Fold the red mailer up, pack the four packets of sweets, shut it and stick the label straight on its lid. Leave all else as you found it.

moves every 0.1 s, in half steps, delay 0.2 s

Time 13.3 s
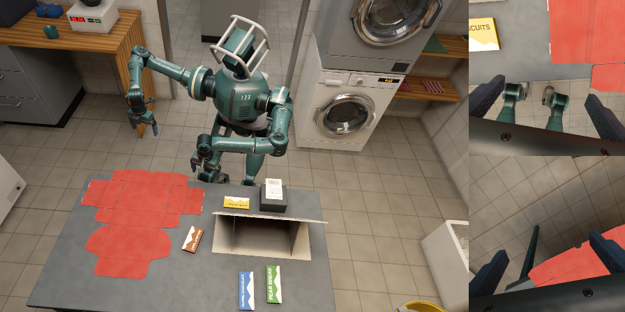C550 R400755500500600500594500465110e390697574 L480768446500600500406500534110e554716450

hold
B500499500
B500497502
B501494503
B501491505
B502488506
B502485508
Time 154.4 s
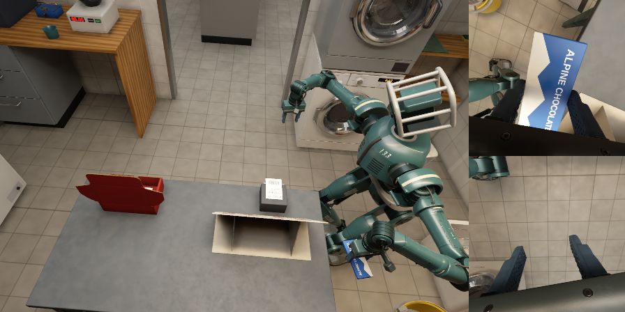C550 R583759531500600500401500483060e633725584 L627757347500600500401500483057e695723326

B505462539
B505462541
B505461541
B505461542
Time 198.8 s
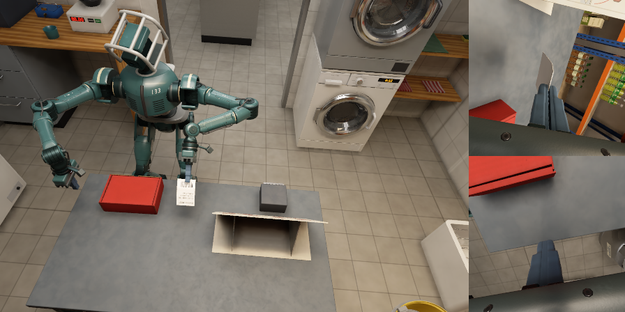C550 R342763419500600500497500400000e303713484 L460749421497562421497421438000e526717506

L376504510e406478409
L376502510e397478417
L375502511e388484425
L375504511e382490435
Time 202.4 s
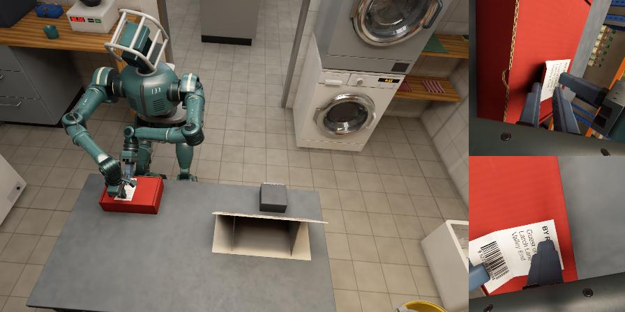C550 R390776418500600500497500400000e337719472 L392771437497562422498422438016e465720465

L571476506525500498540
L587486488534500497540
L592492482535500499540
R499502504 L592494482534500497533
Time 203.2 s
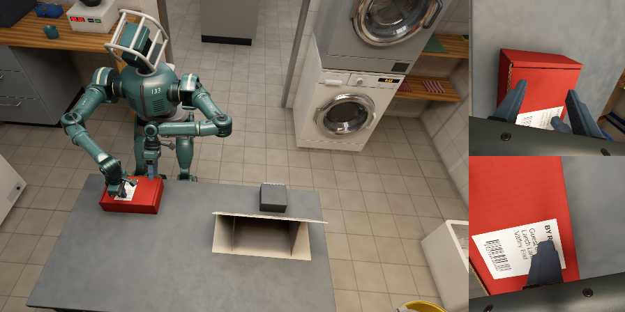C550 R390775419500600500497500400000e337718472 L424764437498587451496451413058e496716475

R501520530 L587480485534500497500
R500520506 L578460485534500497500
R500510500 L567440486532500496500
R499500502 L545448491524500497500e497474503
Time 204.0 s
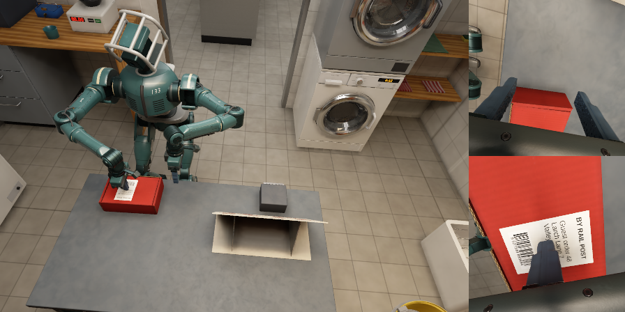C550 R390775429500600500497500400000e329717473 L451752433499599488496488401079e509711485

R501518527
R500522506
hold
hold
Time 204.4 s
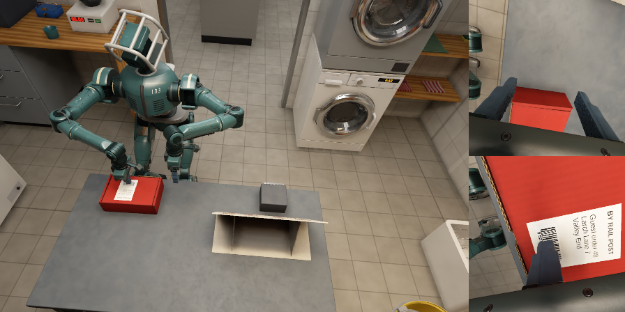C550 R391777438500600500497500400000e324717474 L451752433499599488496488401079e509711485

R497498500502500501540
R489466501502500501540e492472506
R476428500500500500540e484458510
R451422502498500499540
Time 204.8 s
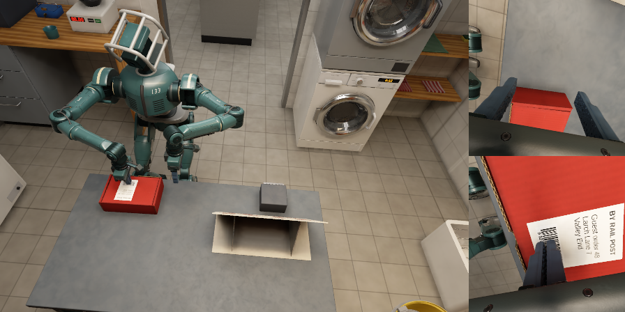C550 R390776438500600500497500400007e324717474 L451752433499599488496488401079e509711485

R426440503500500500540
R409454501500500500540
R405460503500500500540
R404464505500500500532
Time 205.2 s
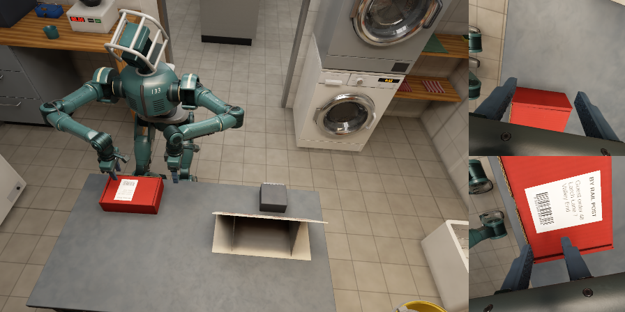C550 R378762438500600500497500400043e316710478 L451752433499599488496488401079e509711485

R411468505
R445478503
R480492502502500501500
hold
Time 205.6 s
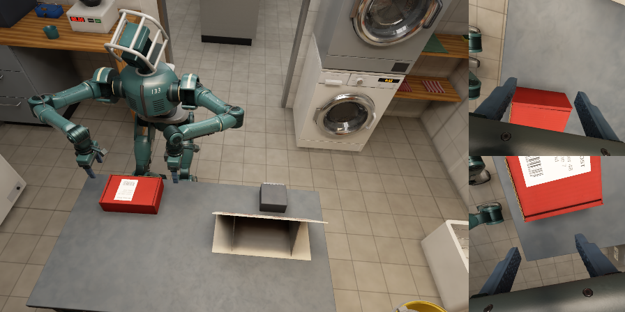C550 R359754439501600499497499400079e302708486 L451752433499599488496488401079e509711485

hold
hold
hold
hold
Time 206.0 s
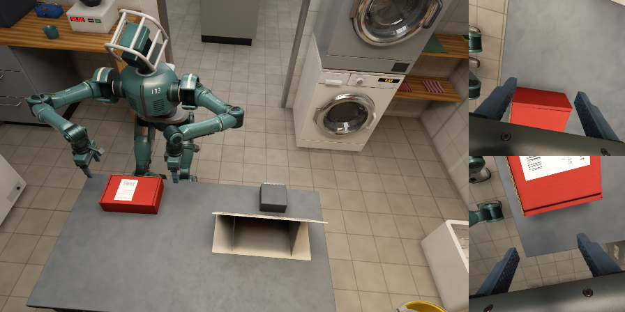C550 R358754439500600500497500400080e300707487 L451752433499599488497488401079e509711485

hold
hold
hold
hold
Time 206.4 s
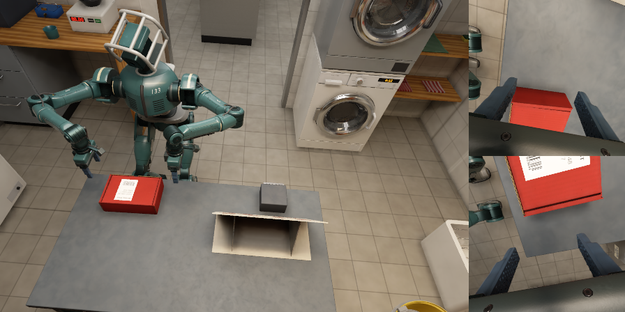C550 R358754439500600500497500400080e300707487 L451752433499599488496488401079e509711485

hold
hold
hold
hold
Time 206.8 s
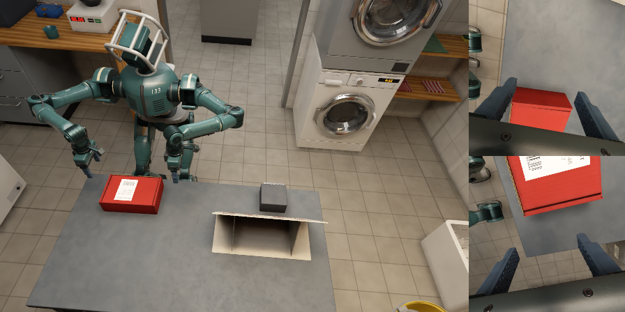C550 R358754439500600500497500400080e300707487 L451752433499599488496488401079e509711485

done
